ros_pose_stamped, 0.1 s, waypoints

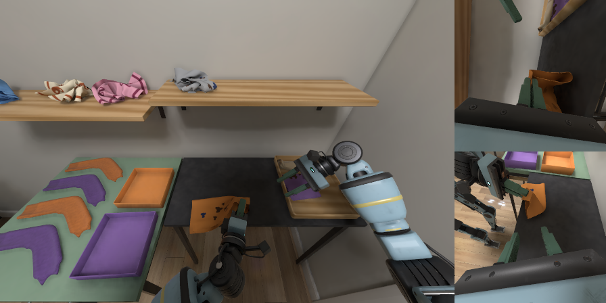R 493 -202 148, -9 74 -66, 93 30 20, 45. L 451 -53 108, 96 -25 -14, -13 5 -99, 3. Base. Head 0 42. Camera 180 0 597, 74 0 -67, 0 -100 0
right_pose: {position: {x: 0.4929, y: -0.2018, z: 0.1480}, orientation: {x: -0.504, y: -0.761, z: -0.310, w: 0.267}}
right_gripper: {position: 0.0449}
left_pose: {position: {x: 0.4510, y: -0.0527, z: 0.1079}, orientation: {x: -0.454, y: 0.602, z: -0.517, w: 0.405}}
left_gripper: {position: 0.0027}
base: {forward: 0.0000, left: 0.0000, turn_left: 0.000}
head: {pan: 0.001, tilt: 0.733}

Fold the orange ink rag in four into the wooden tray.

right_pose: {position: {x: 0.4981, y: -0.1987, z: 0.1469}, orientation: {x: -0.507, y: -0.757, z: -0.306, w: 0.276}}
left_pose: {position: {x: 0.4581, y: -0.0475, z: 0.1173}, orientation: {x: -0.455, y: 0.610, z: -0.515, w: 0.395}}
left_gripper: {position: 0.0038}
base: {forward: 0.0000, left: -0.0002, turn_left: 0.000}
head: {pan: -0.001, tilt: 0.727}
